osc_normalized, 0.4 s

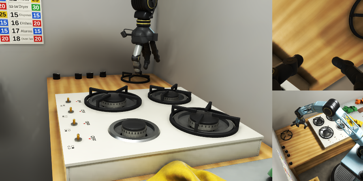R 852 145 119, 4 3 -100, 89 46 5, 64, tips 0 -45 176, 30 124 157, 0 43 178, -30 122 159. Camera 110 -737 365, 60 74 -30, 78 -62 4

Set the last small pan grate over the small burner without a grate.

[0.236, 0.533, -0.096, -0.002, 0.008, 0.008, 0.15, 0.000, 0.000, 0.000, 0.000, 0.000, 0.000, 0.000, 0.000, 0.000, 0.000, 0.000, 0.000]
